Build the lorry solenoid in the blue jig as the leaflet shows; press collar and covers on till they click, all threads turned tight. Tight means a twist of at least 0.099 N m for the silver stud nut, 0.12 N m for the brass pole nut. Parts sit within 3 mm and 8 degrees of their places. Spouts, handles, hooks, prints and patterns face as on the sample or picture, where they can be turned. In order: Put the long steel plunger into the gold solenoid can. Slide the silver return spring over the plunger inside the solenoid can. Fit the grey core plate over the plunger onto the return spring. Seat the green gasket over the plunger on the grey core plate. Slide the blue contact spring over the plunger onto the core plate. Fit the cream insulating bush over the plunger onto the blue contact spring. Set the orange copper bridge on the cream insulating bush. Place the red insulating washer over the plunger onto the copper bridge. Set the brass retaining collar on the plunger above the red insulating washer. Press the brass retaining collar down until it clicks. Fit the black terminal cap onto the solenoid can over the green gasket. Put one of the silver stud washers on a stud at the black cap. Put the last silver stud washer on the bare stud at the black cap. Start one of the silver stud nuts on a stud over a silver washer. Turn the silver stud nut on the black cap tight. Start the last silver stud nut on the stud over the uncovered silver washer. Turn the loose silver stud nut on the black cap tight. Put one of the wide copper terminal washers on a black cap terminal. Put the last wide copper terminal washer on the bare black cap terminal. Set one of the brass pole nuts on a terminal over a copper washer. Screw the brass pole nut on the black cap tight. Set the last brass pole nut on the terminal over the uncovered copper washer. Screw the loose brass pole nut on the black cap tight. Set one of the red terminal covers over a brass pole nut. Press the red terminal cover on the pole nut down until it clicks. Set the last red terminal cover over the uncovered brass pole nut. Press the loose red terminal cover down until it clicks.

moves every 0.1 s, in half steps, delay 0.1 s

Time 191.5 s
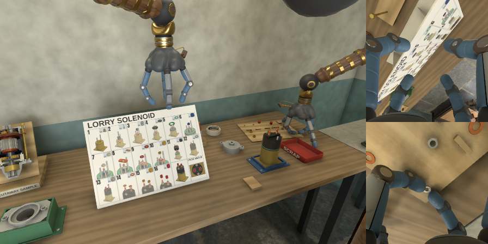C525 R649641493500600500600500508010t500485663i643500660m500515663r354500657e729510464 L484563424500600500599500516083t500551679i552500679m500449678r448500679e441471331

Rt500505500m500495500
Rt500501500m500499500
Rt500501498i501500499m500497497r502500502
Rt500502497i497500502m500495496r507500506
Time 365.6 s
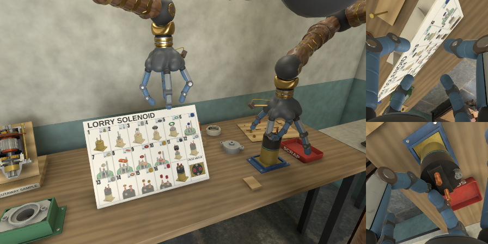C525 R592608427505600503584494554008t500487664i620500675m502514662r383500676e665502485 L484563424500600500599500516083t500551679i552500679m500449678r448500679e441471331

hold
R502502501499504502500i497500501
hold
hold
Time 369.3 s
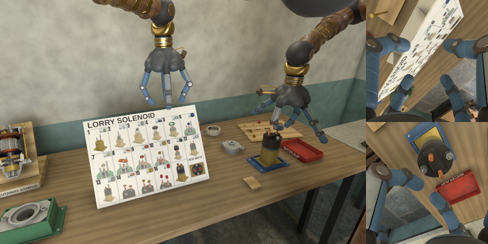C525 R601598429500600500581500559022t500479663i646500658m500521663r354500658e685491485 L484564423500600500599500516083t500551679i552500679m500449678r448500679e441471331

R594546565500464500500
R568552588500464500500
R543554602500464500500
R528554610501464498500
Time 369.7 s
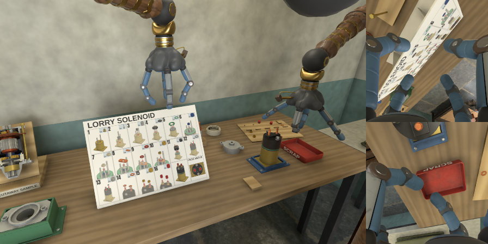C525 R619609445500600500562501579024t500478663i646500658m500521663r354500658e701484481 L484563424500600500599500516083t500551679i552500679m500449678r448500679e441471331

R519552614501464498500
R513550614502464501500e504506499
R514552610501464502500e514536496
R513552598502468501500e526562491
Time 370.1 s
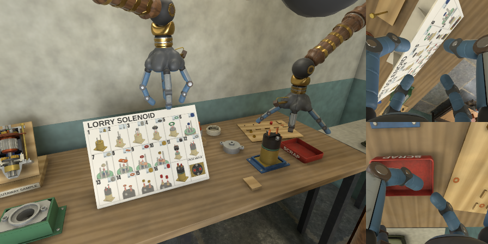C525 R623621470500600499538500592024t500478663i646500658m500522663r354500658e703484480 L484564424500600500599500516083t500551679i552500679m500449678r448500679e441472331

R512548581502472501500e512560493
R507542554502480501500e501540498
R504536530502490501500
R502522509
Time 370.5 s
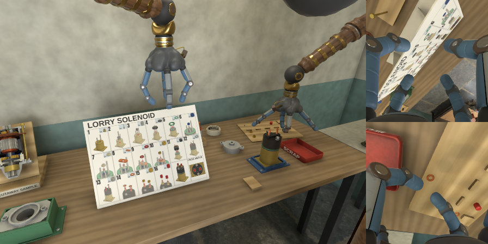C525 R625631486500600499520501598024t500478663i646500658m500522663r354500658e704494480 L484563424500600500599500516083t500551679i552500679m500449678r448500679e441472331

hold
hold
R502498499
hold
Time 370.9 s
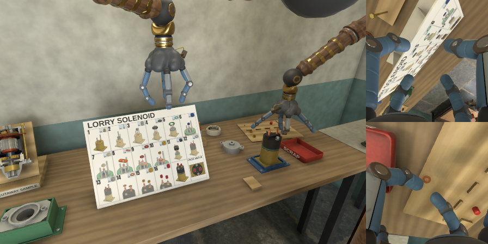C525 R625633486500600500520500598024t500478663i646500658m500522663r354500658e704494480 L484563424500600500599500516083t500551679i552500679m500449678r448500679e441471331

hold
R501512498e501518498
R501522496e509540492
R501528496e514554487
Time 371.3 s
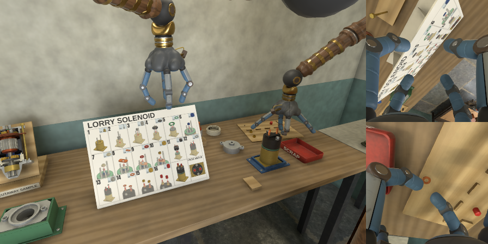C525 R625635486500600500520500598024t500478663i646500658m500522663r354500658e705498479 L484563424500600500599500516083t500551679i552500679m500449678r448500679e441471331

R503528497e505544491
R502524499
R502516499
R501510498
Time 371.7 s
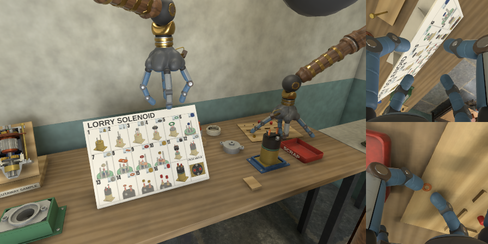C525 R625641486500600500520500598024t500478663i646500658m500522663r354500658e706505477 L484563424500600500599500516083t500551679i552500679m500449678r448500679e441471331

R501504498
hold
Rt500502500m500498500
Rt500505500m500496500
hold
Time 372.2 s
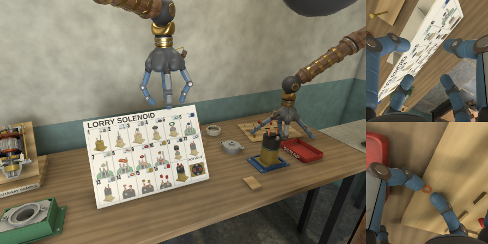C525 R625641486500600500520500598020t500480662i646500658m500520662r354500658e706505477 L484563424500600500599500516083t500551679i552500679m500449678r448500679e441471331

Rt500505500m500496500
Rt500504500m500496500
Rt500504501m500496501
Rt500504501m500496501
